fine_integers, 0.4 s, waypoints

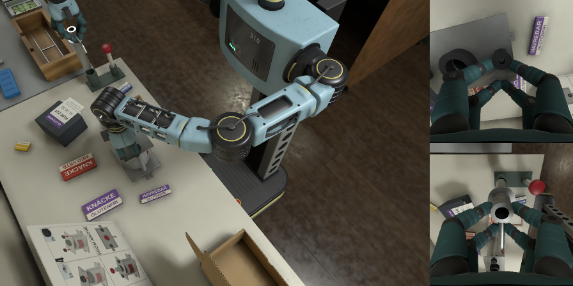R 475 -451 1118, 0 0 -100, -100 -2 0, 21, tips 19 -18 129, 19 19 130, -19 10 130, -19 -10 131. L 529 -28 1009, 1 0 -100, 20 98 1, 17, tips 17 17 129, 19 -17 130, -19 -5 131, -19 5 131. Base. Camera 611 480 1839, -32 -39 -86, -81 59 3
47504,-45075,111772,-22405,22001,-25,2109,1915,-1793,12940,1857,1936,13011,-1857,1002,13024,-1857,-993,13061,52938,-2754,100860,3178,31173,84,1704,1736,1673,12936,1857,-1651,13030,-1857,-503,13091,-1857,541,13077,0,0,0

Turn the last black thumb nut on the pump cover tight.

47415,-40854,115106,-24650,19502,-10,650,1820,988,11447,1757,-2453,9722,-1757,-3079,9728,-1757,3023,9755,52247,-2593,101562,3065,31250,139,3859,1808,3008,13065,1857,-2804,13067,-1857,-2669,13092,-1857,2657,13084,27,0,0
